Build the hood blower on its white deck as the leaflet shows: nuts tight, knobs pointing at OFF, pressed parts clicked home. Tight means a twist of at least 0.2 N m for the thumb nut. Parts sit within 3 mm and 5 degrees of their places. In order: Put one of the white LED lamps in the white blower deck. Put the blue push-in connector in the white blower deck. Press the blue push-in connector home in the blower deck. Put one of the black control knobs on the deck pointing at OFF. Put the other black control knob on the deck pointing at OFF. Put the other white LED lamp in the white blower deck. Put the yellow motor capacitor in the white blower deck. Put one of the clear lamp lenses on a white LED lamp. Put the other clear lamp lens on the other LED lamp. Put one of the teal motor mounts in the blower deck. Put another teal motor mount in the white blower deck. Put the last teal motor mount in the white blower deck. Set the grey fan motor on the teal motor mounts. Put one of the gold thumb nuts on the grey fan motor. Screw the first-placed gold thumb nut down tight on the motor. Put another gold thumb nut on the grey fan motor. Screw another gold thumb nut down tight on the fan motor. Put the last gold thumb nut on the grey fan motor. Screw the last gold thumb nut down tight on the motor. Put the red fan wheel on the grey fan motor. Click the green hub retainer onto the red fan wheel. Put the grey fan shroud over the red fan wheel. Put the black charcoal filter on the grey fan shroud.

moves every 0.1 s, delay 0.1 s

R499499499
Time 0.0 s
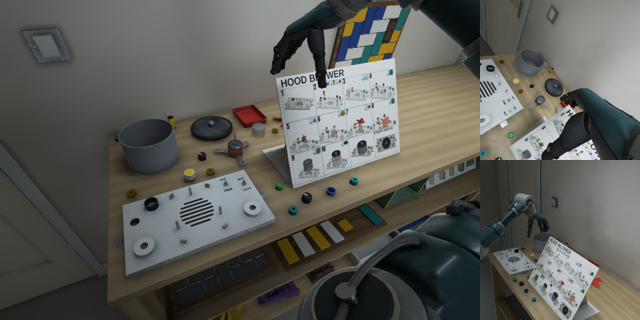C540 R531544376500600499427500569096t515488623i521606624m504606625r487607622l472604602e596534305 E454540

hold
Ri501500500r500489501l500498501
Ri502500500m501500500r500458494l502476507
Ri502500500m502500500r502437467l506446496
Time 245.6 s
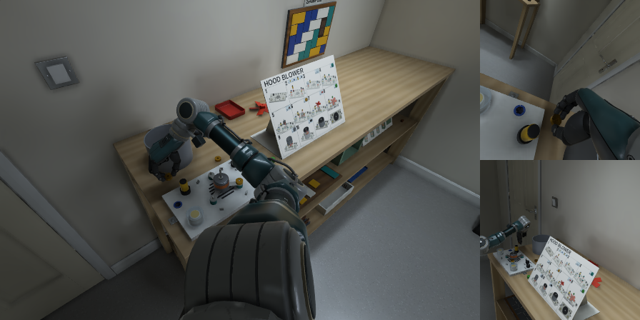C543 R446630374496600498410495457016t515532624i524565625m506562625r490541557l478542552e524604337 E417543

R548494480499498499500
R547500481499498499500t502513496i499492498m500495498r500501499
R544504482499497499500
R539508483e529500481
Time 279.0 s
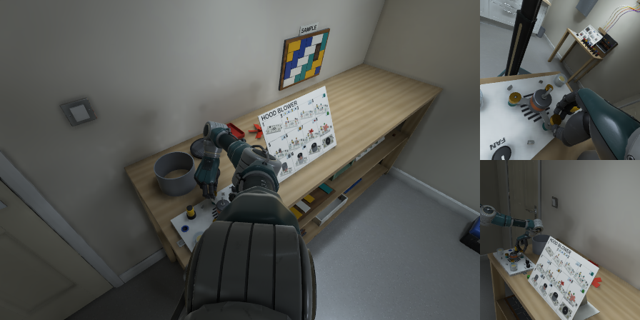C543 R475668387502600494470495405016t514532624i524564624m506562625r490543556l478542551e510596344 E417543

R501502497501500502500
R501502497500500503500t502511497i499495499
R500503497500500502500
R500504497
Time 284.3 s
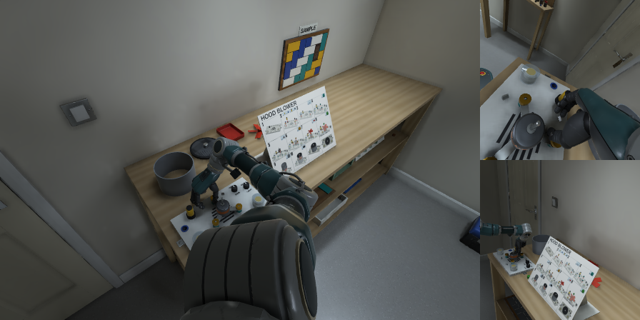C543 R469674380505600493413501451029t521523625i524568625m506568625r490541565l478539558e529608332 E417543

R491501511t495504500
R498501514t493501500
R504501513t492498501
R511500509t494496501
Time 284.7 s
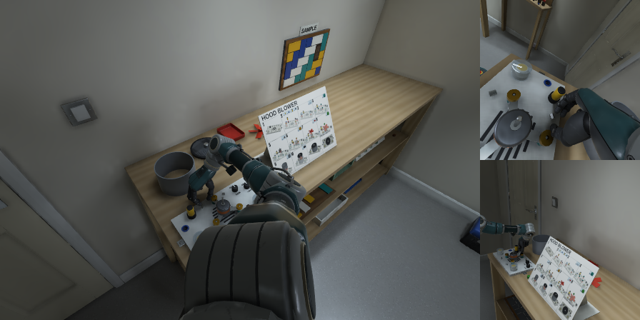C543 R467675385505600493413501451022t517531623i524568625m506568625r490541565l478539558e524607335 E417543

R515499504t496494501
R515498497t499495500
R514497491t501495501
R509498485t504496501
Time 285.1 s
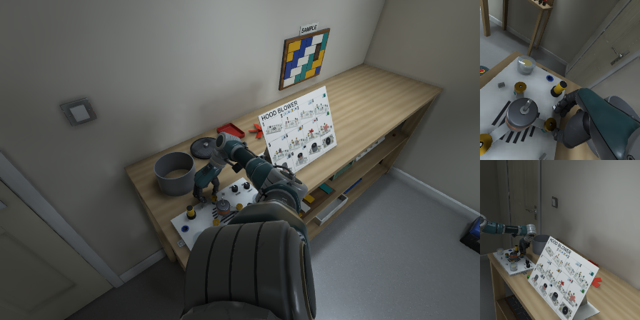C543 R472674386505600493413501451028t510525624i524568625m506568625r490541565l478539558e524605335 E417543

R503498482t506499500e513501494
R496498483t507503500
R490499486t507507499
R484500492t505510499
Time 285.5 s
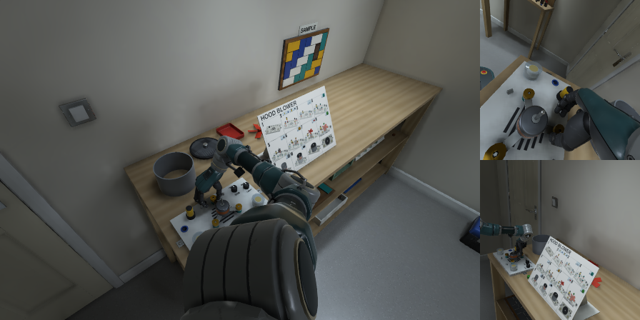C543 R473674381506600493413502451036t514517625i524568625m506568625r490541565l478539558e530606332 E417543

R482500499t502511499
R484500506t498511499
R489500511t495507499
R496501514t493503499
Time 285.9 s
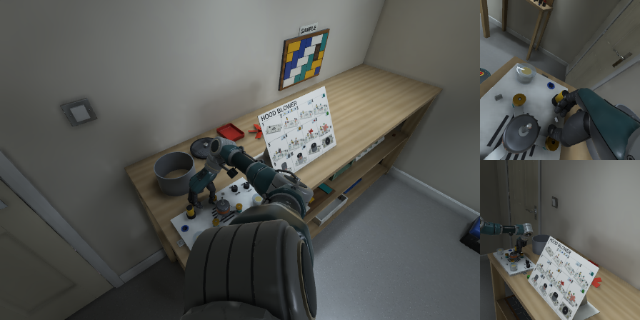C543 R468674381505600493413501451025t522528624i524568625m506568625r490541565l478539558e527607334 E417543

R504500513t496499500
R510499509t497496500
R514498503t499495501
R516498497t500492501
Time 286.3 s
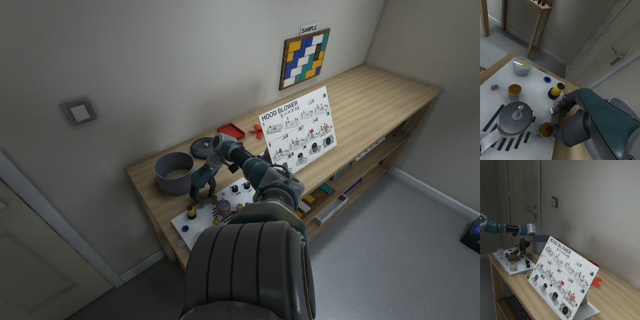C543 R469675386505600493413501451021t513532623i524568625m506568625r490541565l478539558e523605336 E417543

R515498491t502491502
R510498486t505492502
R505499482t508496501
R497499482t509501500
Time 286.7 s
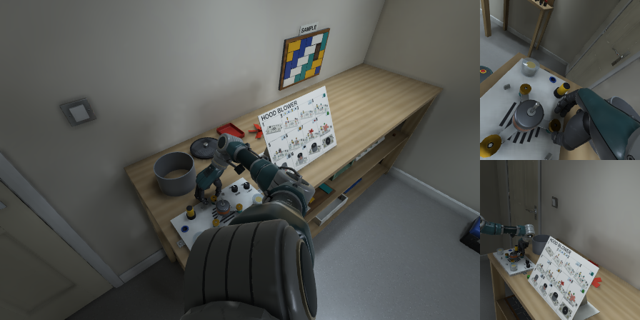C543 R473674384505600494413502451034t510519625i524568625m506568625r490541565l478539558e528605334 E417543

R489499485t507505500
R485500493t503506499
R484501500t500507499
R487501506t497506499
